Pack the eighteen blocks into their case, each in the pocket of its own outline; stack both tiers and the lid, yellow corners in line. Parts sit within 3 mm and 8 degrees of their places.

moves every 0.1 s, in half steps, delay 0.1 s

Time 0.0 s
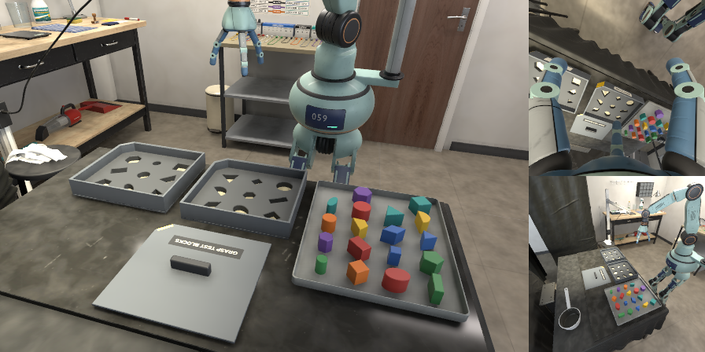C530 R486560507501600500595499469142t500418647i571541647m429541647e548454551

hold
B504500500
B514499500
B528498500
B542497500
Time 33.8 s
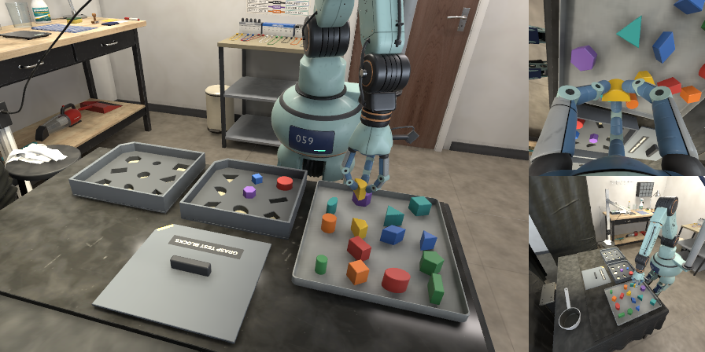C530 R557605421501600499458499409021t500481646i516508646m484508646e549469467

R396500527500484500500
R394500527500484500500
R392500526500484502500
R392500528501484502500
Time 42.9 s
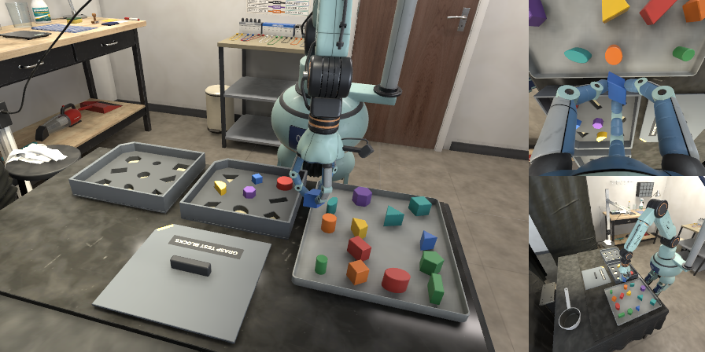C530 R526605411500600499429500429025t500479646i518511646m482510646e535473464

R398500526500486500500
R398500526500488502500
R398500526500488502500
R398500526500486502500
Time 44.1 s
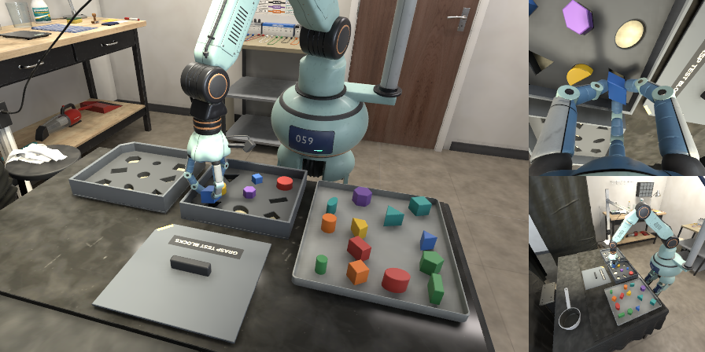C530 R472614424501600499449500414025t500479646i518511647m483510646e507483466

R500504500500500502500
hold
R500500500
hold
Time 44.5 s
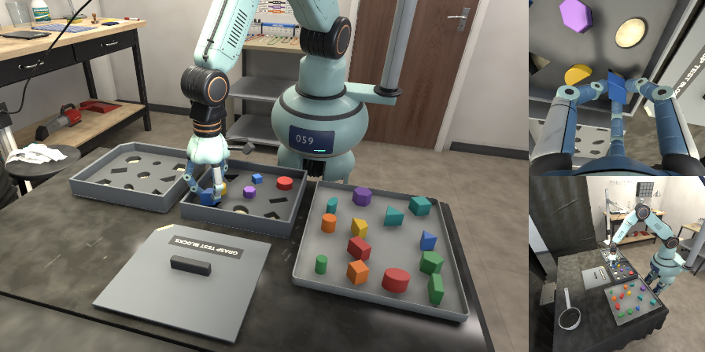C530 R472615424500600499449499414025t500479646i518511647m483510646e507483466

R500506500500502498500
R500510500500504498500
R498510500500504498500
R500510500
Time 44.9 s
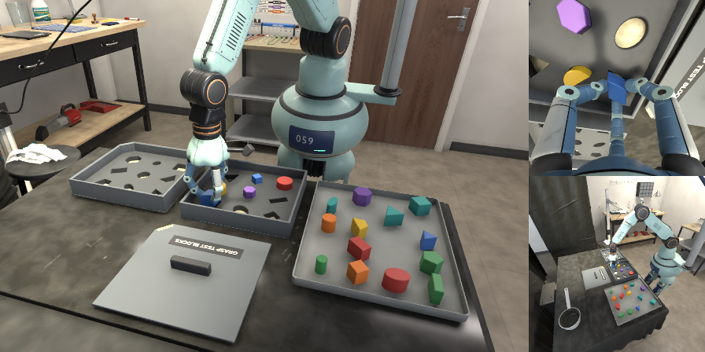C530 R472616424501600499447500415025t500479646i518511647m483510646e507484465

R500512500
R500512500
R500512500
R500510500
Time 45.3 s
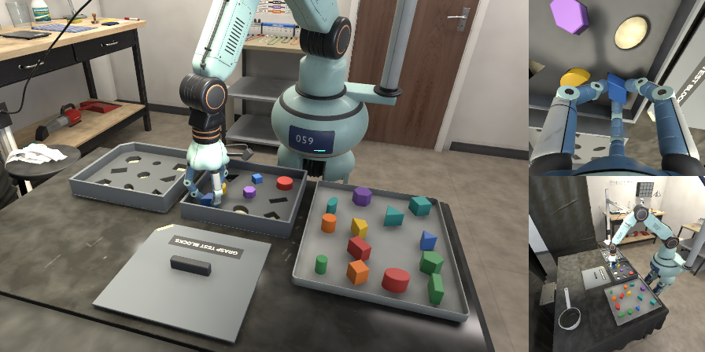C530 R472619424501600499447500415025t500479646i518511647m483510646e505486464

R500508500
hold
R500502500
hold
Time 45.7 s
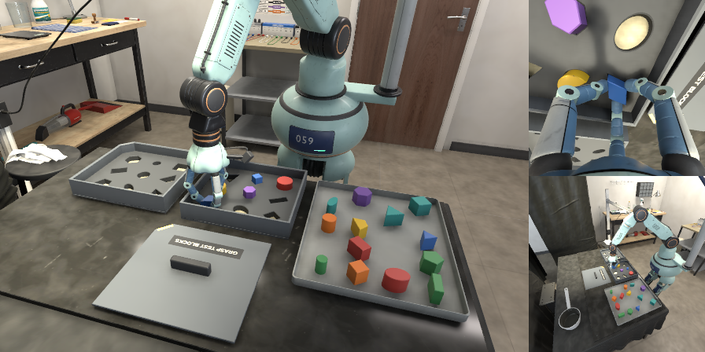C530 R472621424501600499447500415025t500479646i518511647m483510646e505487464

hold
Rt500505498i492495496m507498497
R500502500t500501500i498499500m501500500
Rt500498500i501501500m498501500
R500496500t500496500i503502500m497502500
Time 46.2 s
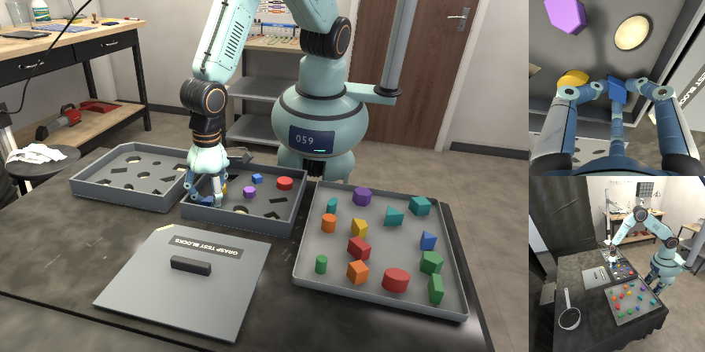C530 R472621424501600499447500415027t500479646i519511647m482511646e505487464

R500486500m497502500
R500472500
R504460501t500499500i502501500m498501500
R510456501500502500500t500499500
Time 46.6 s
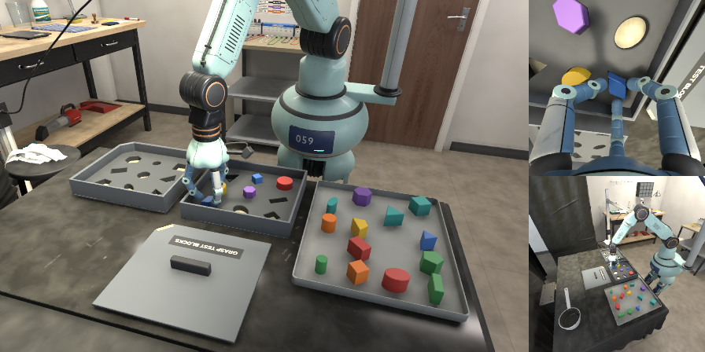C530 R473615424501600499447500415034t500475646i522513647m479513646e507484466

R532470498500504500500t500499500m499500500
R557488494500506500500
R583498492500508500500m499500500
R601500491500510498500
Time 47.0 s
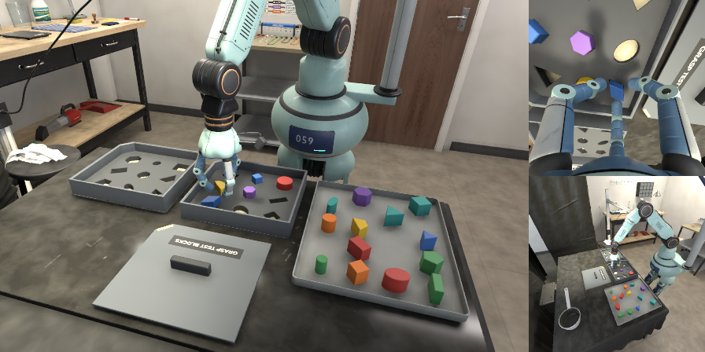C530 R484611423501600499443499418036t500474646i523514647m478513646e514478467

R608500490500510498500
R610500489500510500500
R608500490500512500500
R610500491500512498500
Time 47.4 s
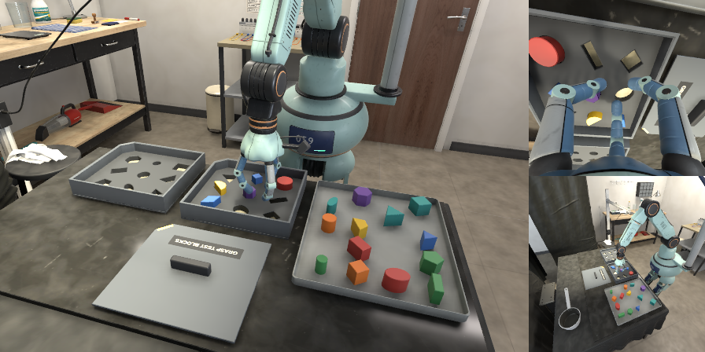C530 R505611422500600499437499422037t500474646i523514647m477513646e523475465

R612500489500510498500
R608500490500510498500
R608500490500512498500
R610500489500512498500
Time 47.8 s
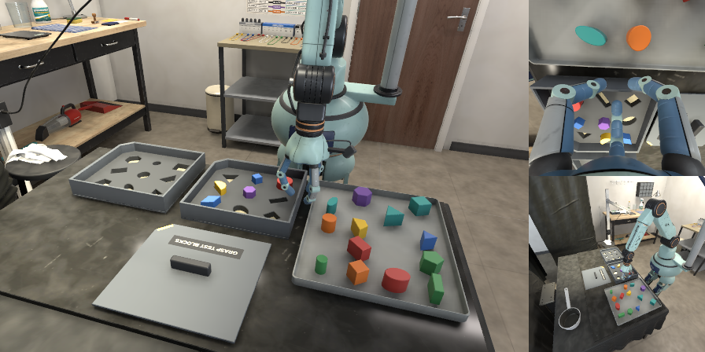C530 R529611419500600500431500428037t500474646i523514647m477513646e534473464

R612500489500510498500
R608500490500510498500
R610500491500512498500
R608502490500510500500
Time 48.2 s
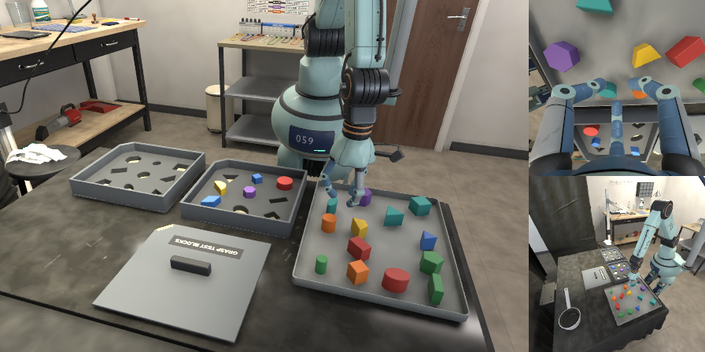C530 R553611417500600500425500434037t500474646i523514647m477513646e546474462

R605508492500510500500
R593512491499510498500
R570516493499508498500
R542518496
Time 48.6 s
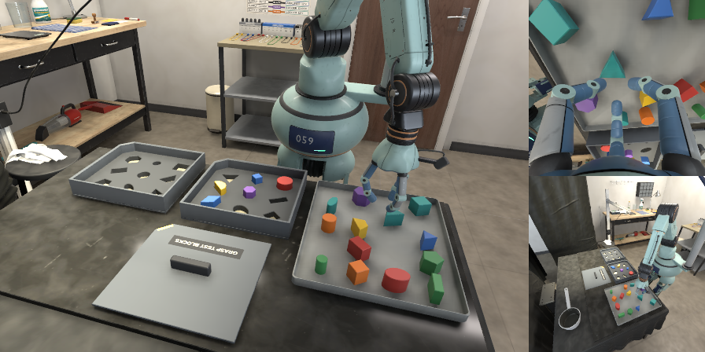C530 R575613415499600500420499440037t500474646i523514647m477513646e558476460

R519512499500502498500
R506504500
hold
hold
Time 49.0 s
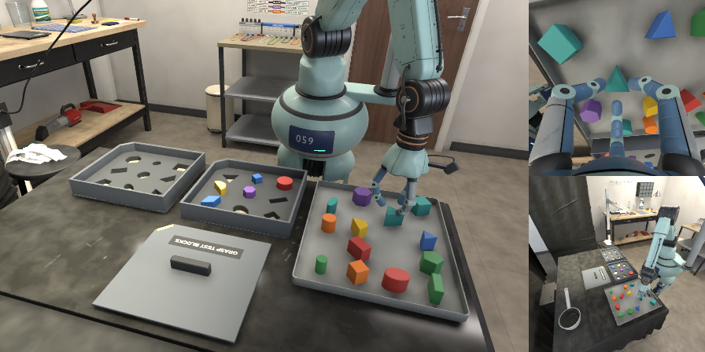C530 R579615415500600500419500441037t500474646i523514647m477513646e562479458

R498514500
R500528500
R500528498
R500520500
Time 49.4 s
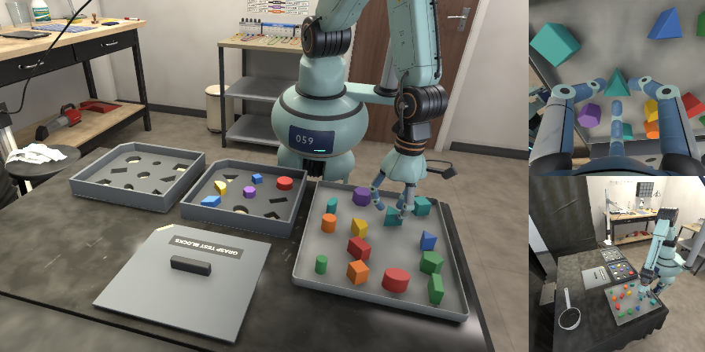C530 R579619415500600500419500441037t500474646i523514647m477513646e562481457

R500510500
hold
R500500500
hold
Rt500505500i494496499m505497500
Rt500502500i498498499m501499500
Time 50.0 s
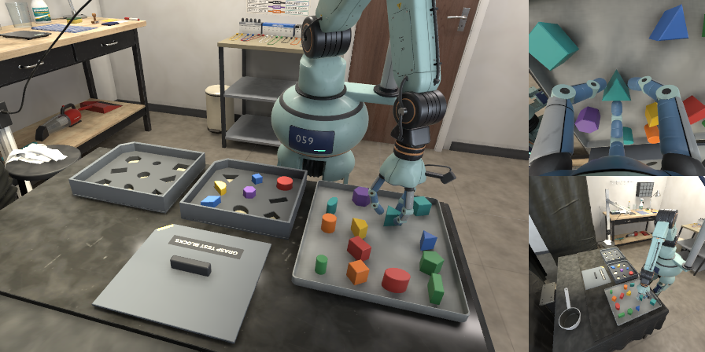C530 R579621415500600500419500441035t500475646i522513647m478513646e562482455

Rt500504499i493496498m506497498
Rt500504500i496498500m504498500
hold
Rt500503501i497499501m502499501
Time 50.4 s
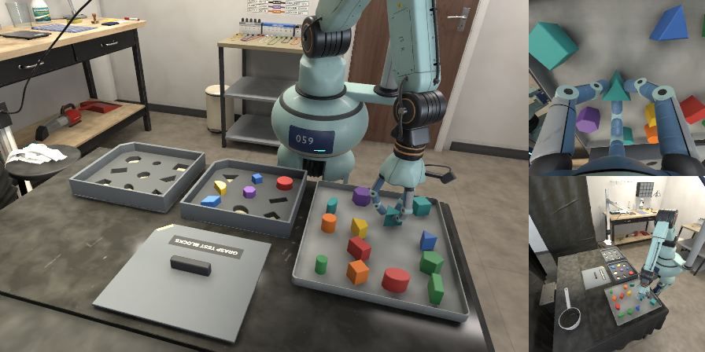C530 R579621415500600500419500441024t500480647i517510646m483510646e562482455

Rt500501500i499500500m500499500
Rt500504498i495497497m505497497
Rt500508496i490494495m510494495
Rt500509496i489493494m512493494
R500498500
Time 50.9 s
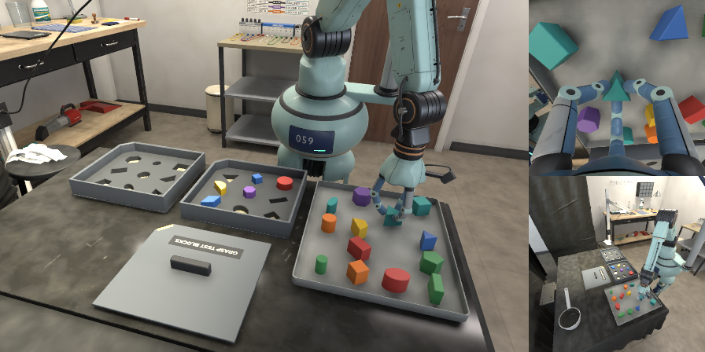C530 R579621415500600500419500441022t500481646i516509646m484509646e562482455

R500488502m510494495
R493472502500498500500
R477452511500494500500
R456438520500488500500
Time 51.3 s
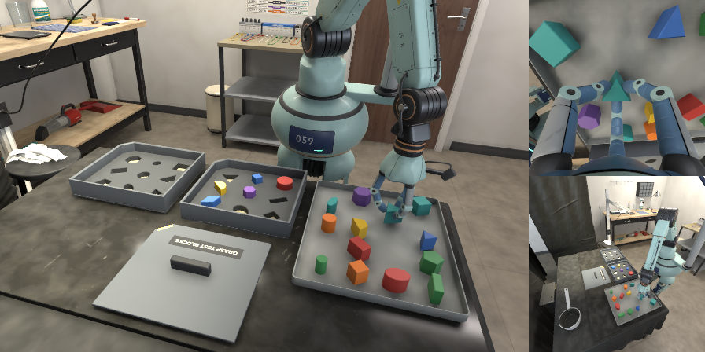C530 R578617415500600500420500440021t500481646i516509646m484509646e560478459

R433442528500482500500
R417458534500478500500
R407476540502476500500
R405492542501474502500
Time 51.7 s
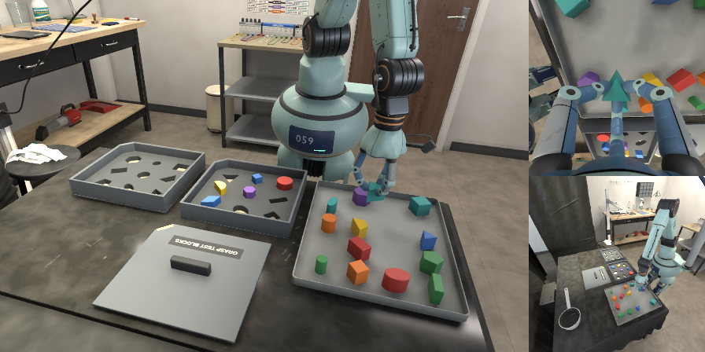C530 R562605422501600499430500429021t500481646i516509646m484509646e550468468

R403498541500474502500
R403500541500474500500
R402500543502474500500
R400500543501472502500
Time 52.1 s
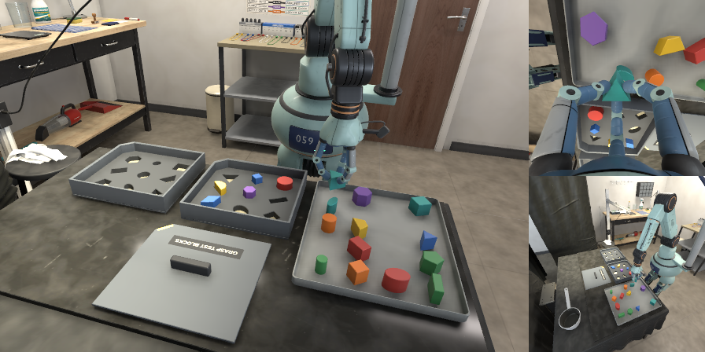C530 R541605431502600499445500417021t500481646i516509646m484509646e540465473

R402500543501472502500
R400500543500472502500
R400500543500474502500
R402500543501474502500
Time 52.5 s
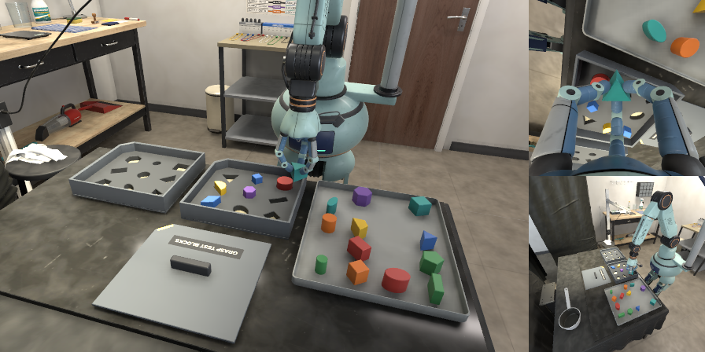C530 R519605441502600499464500407021t500481646i516509646m484509646e530464478

R403500541501474502500
R400502543501474502500
R402506543501474502500
R407514540500474502500
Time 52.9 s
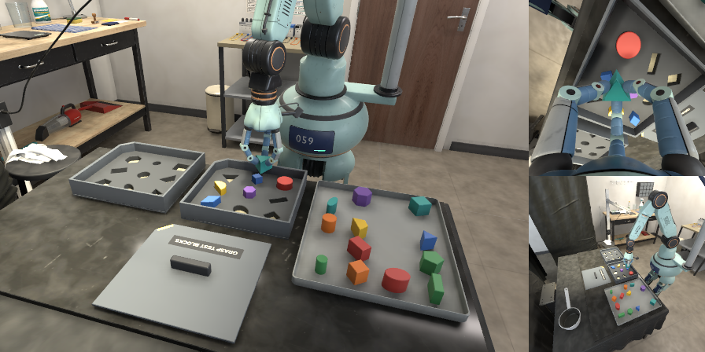C530 R501605449502600499480500402021t500481646i516509646m484509646e523464481

R422532532500478502500
R442544524501484502500
R468540512
R486530505501496502500
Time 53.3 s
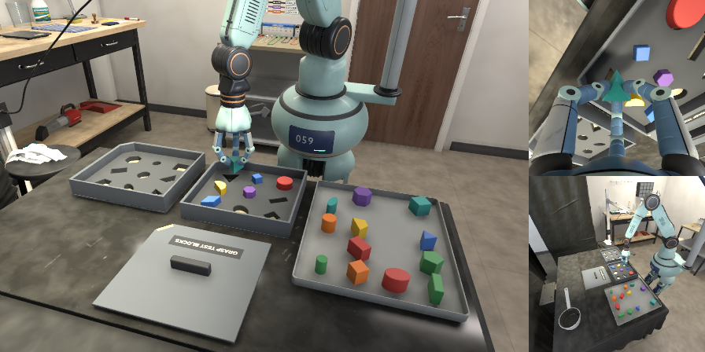C530 R484611457502600499496499400021t500481646i516509646m484509646e512469480

hold
R500504500
hold
hold
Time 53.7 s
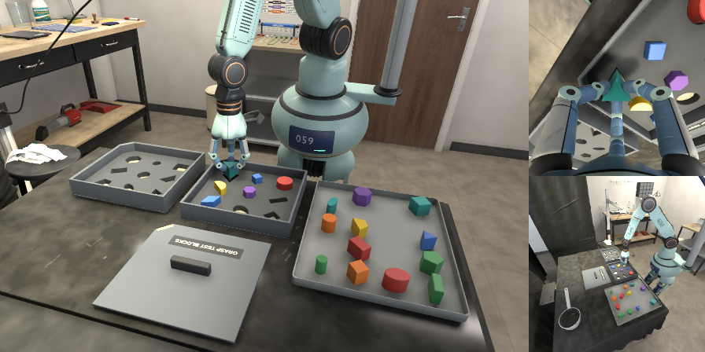C530 R482615457501600500498500400021t500481646i516509646m484509646e509472478

R500502500500500498500
R499506498503500497500
R497510497503500497500
R499510498
